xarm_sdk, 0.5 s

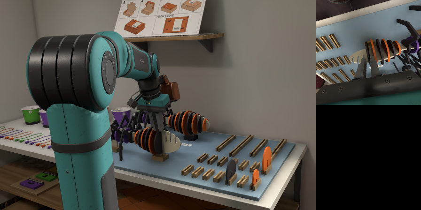R 570 210 141, 26 1 -97, -3 100 0, 13. Camera -346 -433 475, 80 56 -22, 56 -83 -6
arm.set_servo_cartesian([569.6, 210.1, 140.9, 180.0, 14.8, -178.4])
arm.set_gripper_position(98)

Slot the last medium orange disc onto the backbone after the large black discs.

arm.set_servo_cartesian([584.2, 135.6, 181.5, 180.1, 14.8, -178.5])
